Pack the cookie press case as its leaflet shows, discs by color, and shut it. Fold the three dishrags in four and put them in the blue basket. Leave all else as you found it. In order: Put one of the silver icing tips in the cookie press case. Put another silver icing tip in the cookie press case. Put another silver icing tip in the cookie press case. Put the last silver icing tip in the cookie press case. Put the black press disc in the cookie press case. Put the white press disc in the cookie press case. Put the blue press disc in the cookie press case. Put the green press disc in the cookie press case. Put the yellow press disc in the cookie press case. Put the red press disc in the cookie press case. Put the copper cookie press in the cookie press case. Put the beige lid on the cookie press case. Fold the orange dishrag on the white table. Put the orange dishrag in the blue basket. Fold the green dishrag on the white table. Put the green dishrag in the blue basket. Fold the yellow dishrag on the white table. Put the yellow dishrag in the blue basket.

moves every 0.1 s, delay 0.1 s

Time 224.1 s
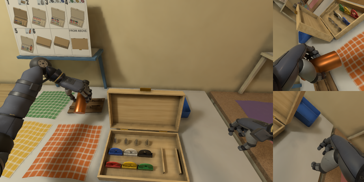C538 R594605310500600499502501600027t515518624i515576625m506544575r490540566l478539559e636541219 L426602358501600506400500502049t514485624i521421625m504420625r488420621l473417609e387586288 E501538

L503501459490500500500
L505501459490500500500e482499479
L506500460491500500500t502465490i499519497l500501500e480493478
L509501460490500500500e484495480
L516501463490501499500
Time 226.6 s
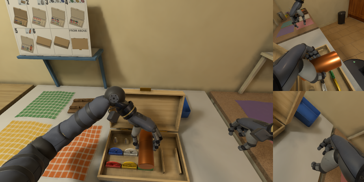C538 R594604311500600499502501600027t515518624i515576625m506544575r490540566l478539559e636541219 L512609306504592462400507506049t515485624i521421625m504420625r488420622l473419609e423602301 E501538

L541501498
L540505498
L536511499
L524519499
L511524499
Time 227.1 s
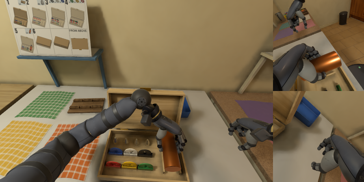C538 R594605311500600499502501600027t515518624i515576625m506544575r490540566l478539559e635541219 L534613305504592462400507506049t515485624i521421625m504420625r488420622l473419609e439603303 E501538

L502522500
L499516500
L499508500
L500502500
hold
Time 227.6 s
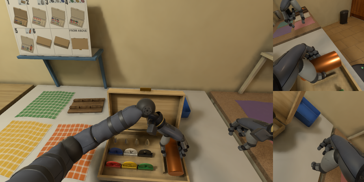C538 R594604311500600499502501600027t515518624i515576625m506544575r490540566l478539559e636541219 L535622305505592462400507506049t515485624i521421625m504420625r488420622l473419609e439606301 E501538

hold
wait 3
L500500500
L500501499
L500503499
L499503499
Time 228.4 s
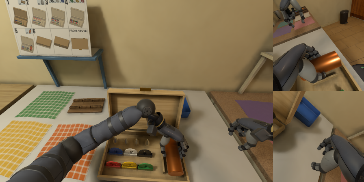C538 R594604311500600499502501600027t515518624i515576625m506544575r490540566l478539559e636541219 L535622305505593462400507506049t515485624i521421625m504420625r488420622l473419609e439606301 E501538

L499504499t504465490l500501500
L500504499499500500500
L500505499
L500505499
L500505500
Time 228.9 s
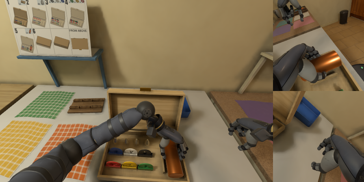C538 R594604311500600499502501600027t515518624i515576625m506544575r490540566l478539559e635541219 L535625304505592461400507506049t516485624i521421625m504421625r488421622l473420609e439607300 E501538

L500504500
L500504500
L499504500t501465490r500505499l500501500
L499504500
L500505500
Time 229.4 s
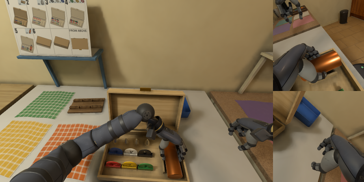C538 R594604311500600499502501600027t515518624i515576625m506544575r490540566l478539559e635541219 L535628304505592461400507506049t516485624i520421625m504421625r488421622l473420609e439609299 E501538

L500505500
L500504500
L500504500
L500505500
L500499500500500500500
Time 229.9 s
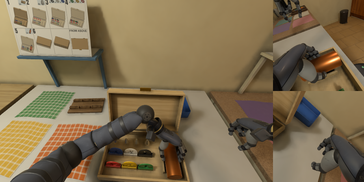C538 R594604311500600499502501600027t515518624i515576625m506544575r490540566l478539559e636541219 L536630304505592462400508506049t516485624i520421625m504421625r489421621l473421609e439609298 E501538

hold
hold
Lt500464490l500501500
hold
hold
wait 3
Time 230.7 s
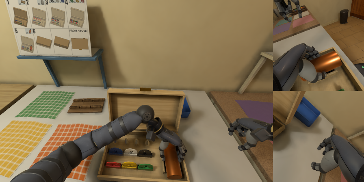C538 R594604311500600499502501600027t515518624i515576625m506544575r490540566l478539559e636541219 L535630304505592462400508506049t516485624i520421625m504421625r488421621l473421609e439609298 E501538

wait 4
L499500499500500501500
hold
L499500498
L499500497
L499501497500500501500
L500503498t499465490
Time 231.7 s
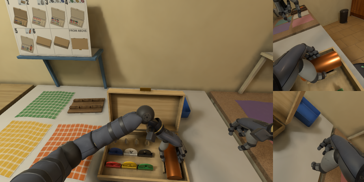C538 R594604311500600499502501600027t515518624i515576625m506544575r490540566l478539559e636541219 L535630303504592462400507505049t516485624i520421625m504421625r488421621l473421609e438609298 E501538

L500499500500500500500
hold
L500499499
hold
hold
hold
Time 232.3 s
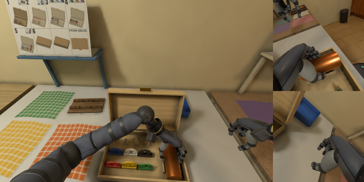C538 R594604311500600499502501600027t515518624i515576625m506544575r490540566l478539559e636541219 L535630303504592462400507505049t514485624i520421625m504421625r488421621l473420609e438609298 E501538

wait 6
Lt501464490m500513496
L500500500t500478496i500512499m500508498r500503500
L500500499500501501500t500496500i500502500m500501500r500501500l500501500
Lt500501500i500499500m500499500r500499500l500499500
Lt500502500i500497500m500497500r500497500l500497500
Lt500502500i500496500m500496500r500495500l500495500
Lt500508500i500494500m500494500r500493500l500493500
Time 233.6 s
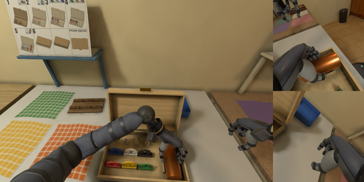C538 R594604311500600499502501600027t515518624i515576625m506544575r490540566l478539559e635541219 L535630303503592462400506506053t514487624i520419626m504419625r488419621l473419609e439609298 E501538

Li500494500m500495500r500493500l500494500
Lt501504500i500497500m500498500r500497500
Ll500499500
hold
Lt500499500
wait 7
L500499500
L500496500
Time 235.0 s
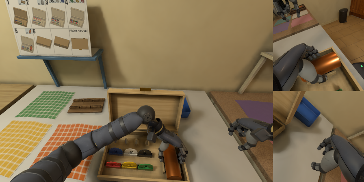C538 R594604311500600499502501600027t515518624i515576625m506544575r490540566l478539559e636541219 L535630303503592462400506506065t515493625i520414626m504414625r488413621l473411609e439609298 E501538

L500492500
L499488500
L499485500
L498482499
L498480497
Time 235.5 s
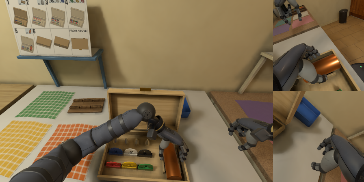C538 R594604311500600499502501600027t515518624i515576625m506544575r490540566l478539559e636541219 L535624303503592462400506506065t515493625i520414626m504414625r488413621l473411609e439607300 E501538

L497479497
L496480497
L496483496
L497487497
L497490498
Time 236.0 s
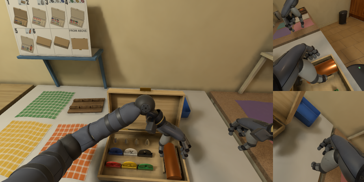C538 R594604311500600499502501600027t515518624i515576625m506544575r490540566l478539559e636541219 L533613301503592462400506506065t515493625i520414626m504414625r488413621l473411609e439603303 E501538

L498493498
hold
L500499500
hold
hold
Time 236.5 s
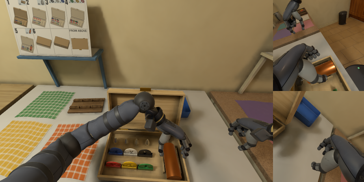C538 R594604311500600499502501600027t515518624i515576625m506544575r490540566l478539559e636541219 L532611301503592462400506506065t515493625i520414626m504414625r488413621l473411609e438603303 E501538

B498500500
B488500500
B473500500
B459500501
B449500501
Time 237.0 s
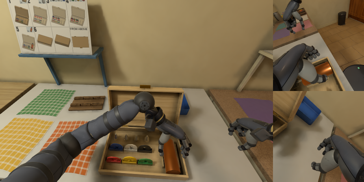C538 R594605310500600499502501600027t515518624i515576625m506544575r490540566l478539559e635541218 L532611300503592461400506506065t515493625i520414626m504414625r488413621l473411609e438602302 E501538

B445500501
B447500502
B454500502
B465500501
B480500500
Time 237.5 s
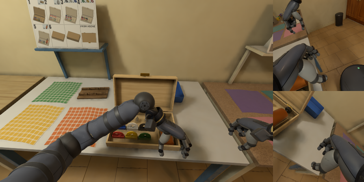C538 R594604311500600500502500600027t515518624i515576625m506544575r490540566l478539559e636541220 L533611301503593462400506506065t515493625i520414626m504414625r488413621l473411609e438603304 E501538

hold
hold
hold
hold
hold
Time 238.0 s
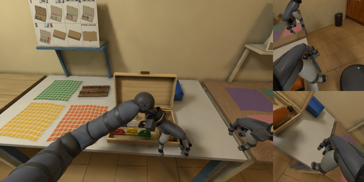C538 R594605310500600499502501600027t515518624i515576625m506544575r490540566l478539559e636541218 L532611301503592462400506506065t515493625i520414626m504414625r488413621l473411609e438603303 E501538

hold
hold
hold
hold
hold
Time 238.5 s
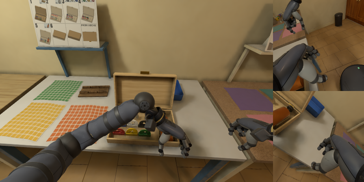C538 R594604311500600499502501600027t515518624i515576625m506544575r490540566l478539559e635541219 L532611301503592462400506506065t515493625i520414626m504414625r488413621l473411609e438603303 E501538

L499497503501498501500t500493500i501506500m500508500r500508500l500507500
L498494508502495502500t500489500i501511500m500512500r500512500l500511500
L497490513503493502500t500489500i500511500m500512500r500512500l500510499
L496487517504491503500t500490500i500511500m500506500r500511500l500509499
L496484520504488504500t500492500i500506500m500506500r500505500l500504500
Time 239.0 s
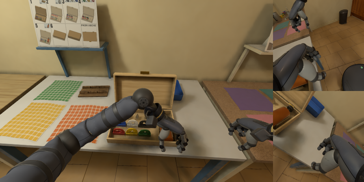C538 R594604311500600499502501600027t515518624i515576625m506544575r490540566l478539559e636541219 L531607306503594466400502496040t515481625i521426626m504427626r488426621l473424609e437599306 E501538

L495482523505486505500t500497500i500505500r500504500l500504500
L495481525506485505500i500502500m500501500
L495481525506486505500t500493498i500505499m500502499
L494480525505486505500t500498500i500500499m500501500
L494480525505485505500i500499500m500501500
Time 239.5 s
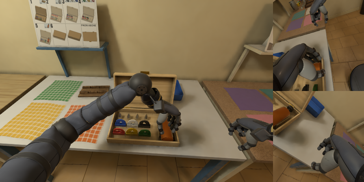C538 R594604311500600499502501600027t515518624i515576625m506544575r490540566l478539559e636541219 L529597320502597476405495469027t515474624i521433625m504431625r488430621l473428609e436588311 E501538

L494481526506485505500
L494481527506486505500
L493480527505486504500
L492480528503485503500
L492480529503484502500
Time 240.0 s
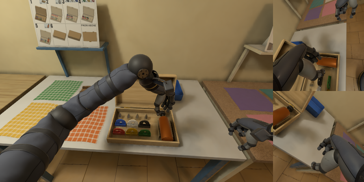C538 R594604311500600499502501600027t515518624i515576625m506544575r490540566l478539559e635541219 L525586336500599485418491443030t515476625i521430625m504431625r488430621l473428609e437577315 E501538

L492479529503484501500
L491479530503484501500
L490479530503484502500e499472505
L490479530503484502500e496469504
L490479531503484502500e501472503
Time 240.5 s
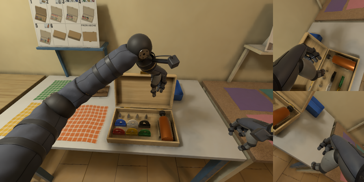C538 R594605311500600499502501600027t515518624i515576625m506544575r490540566l478539559e635541219 L520574352500600490440493420030t515476625i521430625m504431625r488430621l473428609e437564318 E501538

L491482530503484502500e506479502
L492485529503485501500e507484501
L492487532502485500500e509485502
L492490535501485500500e511485500
L492495539499485499500
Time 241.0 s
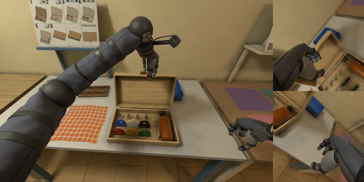C538 R594604311500600499502501600027t515518624i515576625m506544575r490540566l478539559e636541219 L515566371501600493466494406030t515476625i521430625m504431625r488430621l473428609e442553319 E501538

L492498542498485497500
L492502543498485496500
L493505541499486496500e521485499
L496508533499489497500e519485497
L497510525500493499500e517487497
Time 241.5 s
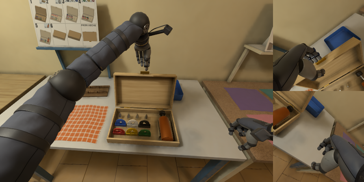C538 R594604311500600499502501600027t515518624i515576625m506544575r490540566l478539559e636541219 L511568392509599490491491401030t515476625i521430625m504431625r488430621l473428609e453546317 E501538

L499512517e512492498
L500511511e507498499
L500508506e502500499
hold
hold
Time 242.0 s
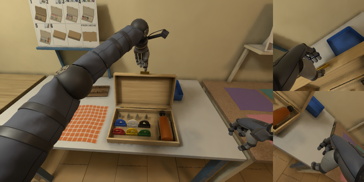C538 R594604310500600499502501600027t515518624i515576625m506544575r490540566l478539559e636541219 L511573398509599491494491401030t515476625i521430625m504431625r488430621l473428609e457544316 E501538

L500499499
hold
hold
L500502500
L500503500500499499500
L500504499e495498501
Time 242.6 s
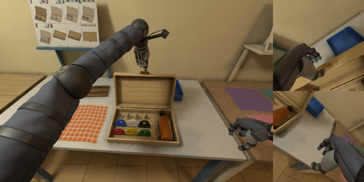C538 R594604311500600499502501600027t515518624i515576625m506544575r490540566l478539559e636541219 L511573398509599491494491401030t515476625i521430625m504431625r488430621l473428609e456544317 E501538

L500504499e496496501
L500504499e497498501
L500505499e497500501
L500506499e498500502
L500506499e497500501
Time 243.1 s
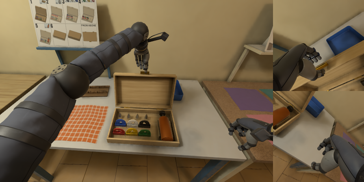C538 R594604311500600499502501600027t515518624i515576625m506544575r490540566l478539559e635541219 L511576397510599491495491401030t515476625i521430625m504431625r488430621l473428609e454543317 E501538

L501505499e497500500
L500504499e498499501
L500504499e497499500
L500503500
L500502500
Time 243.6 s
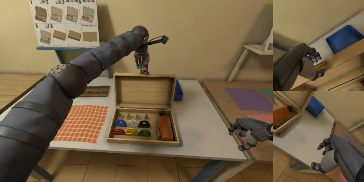C538 R594604311500600499502501600027t515518624i515576625m506544575r490540566l478539559e636541219 L512578397510599491495492401030t515476625i521430625m504431625r488430621l473428609e452543317 E501538

hold
hold
Lt500495500i500505500m500504500r499504500l500504500
Lt500494500m500505500l500505500
Li500506500m500505500r500505500l500505500
Lt500500499i500506500m500505500r500505500l500505500
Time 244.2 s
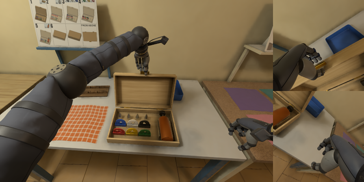C538 R594604311500600499502501600027t515518624i515576625m506544575r490540566l478539559e636541219 L512578397510599491494491401024t515473625i521435626m504435625r487434621l473432609e452543317 E501538

Li500506500m500505500r500505500l500504500
Li500506500m500505500r500505500l500504500
Li500506500m500505500r500505500l500504500
Li500506500m500505500r500505500l500504500
Li500506500m500506500r500505500l500504500
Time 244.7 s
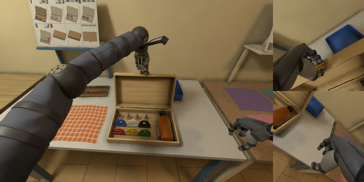C538 R594604311500600499502501600027t515518624i515576625m506544575r490540566l478539559e635541219 L512579397510599491495491401017t515474624i521444626m504442626r487442622l473439609e452543317 E501538

Li500503500m500506500r500505500l500504500
Lt500497500i500504499m500501500r500508500l500507500
Lt501489498i499506497m500501498r500506500l500508500
Lt501482495i499509496m500502497r501503499
Lt502479495i499509496m500503498r501505498
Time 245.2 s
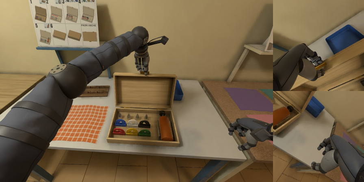C538 R594604311500600499502501600027t515518624i515576625m506544575r490540566l478539559e635541219 L512578397510599491494491401014t515475624i521447626m504446625r486447623l473448609e453543317 E501538

Lt502479494i499511496m500504498l500502500
Lm501505499r501505498
Lr501506497
Lt501480495
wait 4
L500500499
L500500497
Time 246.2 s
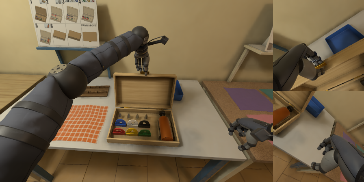C538 R594604311500600499502501600027t515518624i515576625m506544575r490540566l478539559e635541219 L512578397510599490494491401013t515475625i521447626m505447625r486447623l473451609e453543317 E501538

L499499495
L499499492i499509497m500503499
L499498491
L499497490
L499497489t501479494
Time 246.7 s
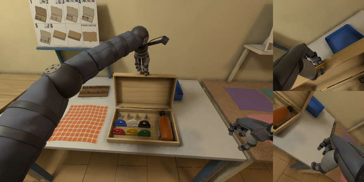C538 R594604311500600499502501600027t515518624i515576625m506544575r490540566l478539559e636541219 L511578393510599491494491401012t515474625i520448626m504447626r487448622l473451609e447543318 E501538

L499497489
L499497489
L499497489t502486496i500512496m500506498r501502499
L499498490
L499498491i499512495
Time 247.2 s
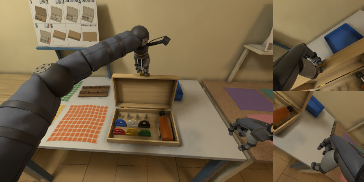C538 R594604311500600499502501600027t515518624i515576625m506544575r490540566l478539559e635541219 L511576387510599491494492400002t515467624i522451625m504450625r487450621l473451609e442543318 E501538

L500498494t501484495i497510496m500503499
L500499496
hold
hold
hold
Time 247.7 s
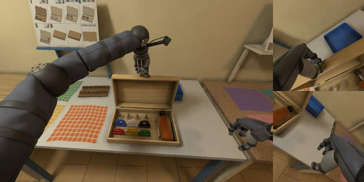C538 R594604311500600499502501600027t515518624i515576625m506544575r490540566l478539559e635541219 L511576385510599491494492401001t515467624i521452625m504451625r488450621l473451609e440543317 E501538

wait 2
L500499496502500500500
L499498491504500500500e488496499
L499498486505500499500
L499498483506500499500
L499499480508500499500t502483494m500503498r500501500
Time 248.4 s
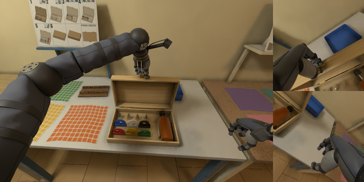C538 R594605311500600499502501600027t515518624i515576625m506544575r490540566l478539559e636541219 L511575380511599499495500400001t515467624i521452625m504451625r488450621l473451609e434542317 E501538

L499500478508500499500
L498501477509500499500
L498501476509500500500
L498503476509500500500e487499497
L499503477509500500500e488498497
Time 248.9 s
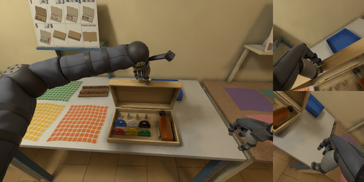C538 R594605311500600499502501600027t515518624i515576625m506544575r490540566l478539559e636541219 L510576368512598517495518402001t515467624i521452625m504450625r488450621l473451609e424542315 E501538

L499504476509500499500e489499497
L498505476510500499500
L498506477510500500500
L499507478509500500500
L499509477508500500500
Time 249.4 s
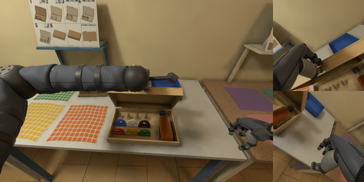C538 R594604311500600499502501600027t515518624i515576625m506544575r490540566l478539559e635541219 L509579356513593536495536407002t515467624i521452625m504450625r488450621l473451609e420543314 E501538

L499510477509500500500
L499511478510500500500
L499511479509500499500
L499512480509500499500e507506502
L499513480510500500500
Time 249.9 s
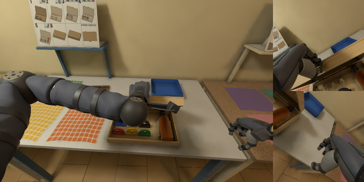C538 R594604311500600499502501600027t515518624i515576625m506544575r490540566l478539559e636541219 L509585345514584552496553415002t515468624i521452625m504451624r488450621l473451609e422547315 E501538

L499514480509500500500
L499515481509500500500
L499516482510500500500
L499517482510500499500
L499517483509500499500
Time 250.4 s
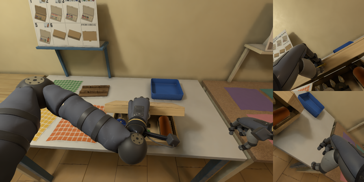C538 R594604311500600499502501600027t515518624i515576625m506544575r490540566l478539559e636541219 L508592336515572567496569427002t515468624i521452625m504451624r488450621l473451609e429554317 E501538

L500518484509500500500e513526501
L500519485509501500500e499556493
L499519485509500499500t504482494m501503499e492569486
L498519487510499499500e494558484
L499518489510500500500e497541485
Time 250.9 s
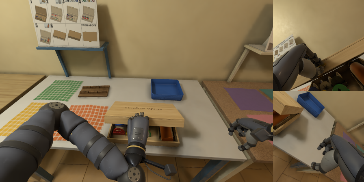C538 R594604310500600499502501600027t515518624i515576625m506544575r490540566l478539559e636541219 L508603328515559579497581441002t515468624i521452625m504451624r488450621l473451609e430581313 E501538

L499518489508500500500e498531487
L499517491508500499500m500502499e499526488
L500516492508500499500e498524488
L500516492507500500500e497523487
L500515493506500500500e497519489
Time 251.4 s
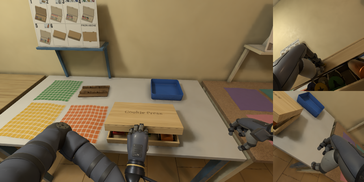C538 R594605310500600499502501600027t515518624i515576625m506544575r490540566l478539559e636541219 L508612324516546588497589454002t515468624i521452625m505451624r488450621l473451609e429596306 E501538

L500513494505500499500e498516490
L500512495505500499500e498514491
L500511496505501500500e498512491
L500509496504501500500e498511492
L500507497503500500500e498509493
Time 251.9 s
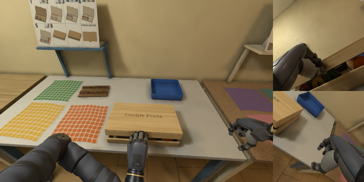C538 R594604311500600499502501600027t515518624i515576625m506544575r490540566l478539559e636541219 L507618322516536592498593463002t515468624i521452625m505451624r488450621l473451609e428604301 E501538

L500503498502500500500
hold
Lm500501500r500499500
hold
L500500499
L500502498501500499500r500501499
L500504498502500499500e498507494
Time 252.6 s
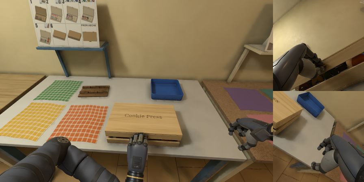C538 R594604311500600499502501600027t515518624i515576625m506544575r490540566l478539559e636541219 L507620321516534593498594466002t515468624i521452625m504451625r488450621l473451609e428605299 E501538

L500505498502500500500e497510491
L500506498502500500500e498509492
L500505498503500500500e498508493
L500505498503500500500e498508492
L500505498502500500500e498508492
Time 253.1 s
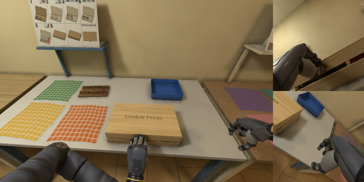C538 R594604310500600499502501600027t515518624i515576625m506544575r490540566l478539559e636541219 L507622321516529594498596471002t515468624i521452625m504451625r488450621l473451609e427610295 E501538

L500505498502500500500e497507492
L500504498502500500500e497507492
L500504498502500500500e497507492
L500503499e497506492
L500503499501500500500e497506493
